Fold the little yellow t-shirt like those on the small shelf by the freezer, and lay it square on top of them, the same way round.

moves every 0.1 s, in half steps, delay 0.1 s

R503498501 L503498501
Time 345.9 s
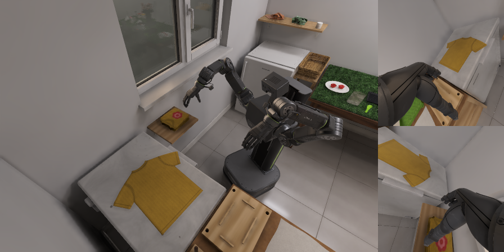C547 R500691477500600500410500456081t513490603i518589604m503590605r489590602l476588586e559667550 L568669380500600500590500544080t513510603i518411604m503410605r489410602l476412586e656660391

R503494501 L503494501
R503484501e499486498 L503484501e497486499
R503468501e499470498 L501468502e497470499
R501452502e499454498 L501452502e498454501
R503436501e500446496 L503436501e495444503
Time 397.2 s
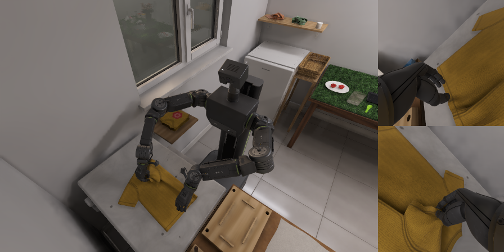C547 R434741376521594527441534427000t515541601i520550605m504545604r489543602l477544592e450679456 L485737337500600500562500578022t513478604i518443605m504443605r489443602l477441591e573670358

Ri497482493r500499500
R501498502
hold
Rm500494497
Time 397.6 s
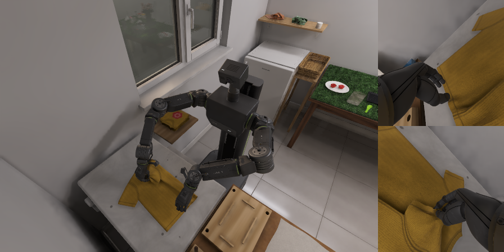C547 R434741376521594527441534427000t515542600i524548605m504545604r489543602l477544592e450679456 L485737337500600500562500578022t513478604i518443605m504443605r489443602l477441591e573670358

Rt501518490l500499500
hold
Rr500499500
Rm501493497
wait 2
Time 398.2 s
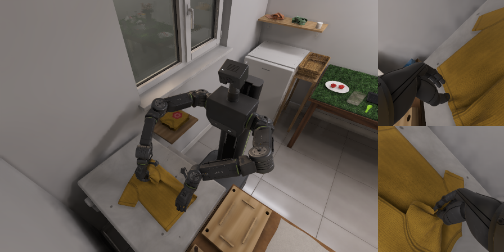C547 R434741376521594527441534427000t514543600i524547605m503546604r489542602l477544592e450679455 L485737337500600500562500578022t513478604i518443605m504443605r489443602l477441591e573670358

R502504504496500502500m501492497
R503510505492500506500
R504514507489500508500
R504516507487500509500 L501498502
R502510504487500509500t501508496i493490496m501497498r500504501l499503500
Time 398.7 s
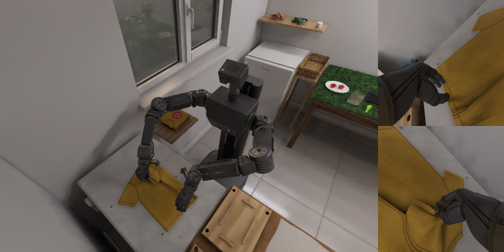C547 R434743376518596523440529425000t514544600i524547605m502546605r489542602l477543592e449679457 L485737337500600500562500578022t513478604i518443605m504443605r489443602l477441591e573670358

R497504499487500509500t500491502i494502499m501505499r500510501l499509500
R495498496487500509500t500479504i495509500m501511500r500513500l499515500
R494494492487500509500t500476505i498509500m501511501r501509499l501513500
R494494492487500509500t500480503i498509500m500508501r500507499l502507500
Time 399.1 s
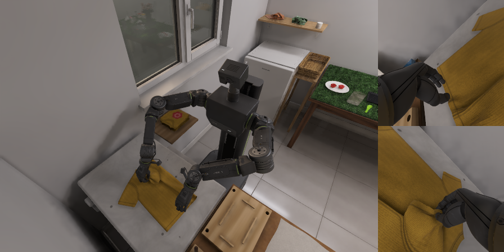C547 R434744375513598516439521424008t513532603i518553605m503553605r489552602l476555592e448679460 L485737337500600500562500578022t513478604i518443605m504443605r489443602l477441591e573670358

R494494492488500511500t500492501i499504500m500503500r500505500l501503499e501492502
R494496494488500511500t500499500i500501500
R493494495489500508500m500499500
R491488491490500507500i500499500
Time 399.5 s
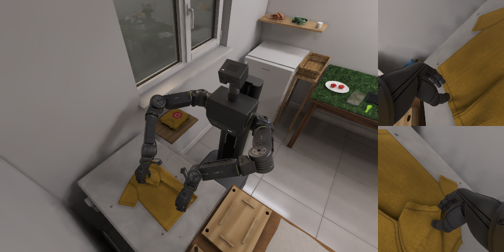C547 R432743374507599510438512423026t513520605i517558605m503558605r489558602l477559591e448677461 L485737337500600500562500578022t513478604i518443605m504443605r489443602l477441591e573670358

R486482487492500506500
R482472483492500506500
R480466479492500506500
R477462478492500506500
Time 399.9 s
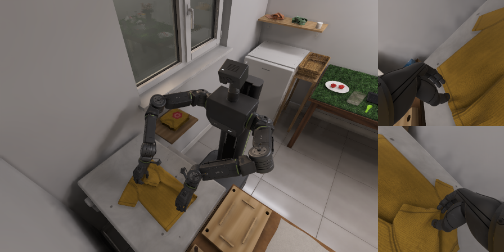C547 R430740371504600505438506422024t513521605i517558605m503557605r489558602l477560591e448677461 L485737337500600500562500578022t513478604i518443605m504443605r489443602l477441591e573670358

R476462476492500506500
R479464477494500506500
R483470482494500506500
R490480490
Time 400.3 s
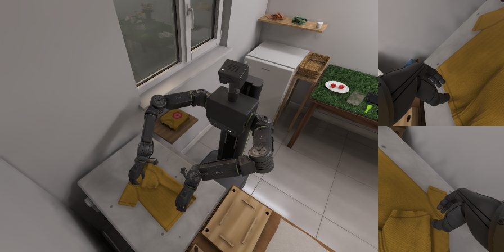C547 R426735367501600501438502422024t513521605i517558605m503557605r489558602l477560591e449676460 L485737337500600500562500578022t513478604i518443605m504443605r489443602l477441591e573670358

R494488497
hold
hold
hold
R502502512t500497500i500503500m500503500r500503500l500503500 L502500504t500503500i500497500m500497500r500497500l500497500
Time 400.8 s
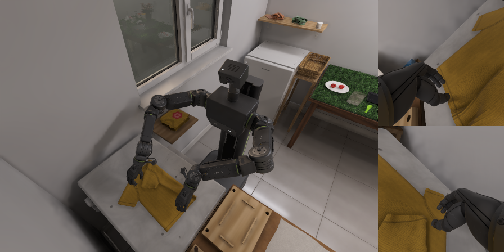C547 R424733366500600500438500422024t513521605i517558605m503557605r489558602l477560591e449676459 L485737337500600500562500578022t513478604i518443605m504443605r489443602l477441591e573670358

R504506525t500493500i500507500m500507500r500507500l500506500 L502502508502500499500t500507500i500493500m500493500r500493500l500493500
R505510543501500497500 L502504512
R506512554l500504500 L501506515
R505514561 L500506518501500497500
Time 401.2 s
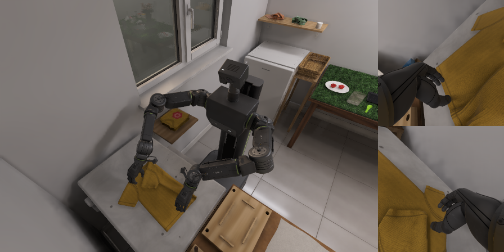C547 R424734370500600500438500422036t513515605i517564605m503564605r489564602l477565591e448675462 L485737338500600501562499578034t512484604i518437605m504437605r489437602l477435592e573670358

R505516565502500499500 L500508518
R507518569504500498500 L501508520502500499500
R508518570 L501508520502500499500
R507516569 L501508520502500499500
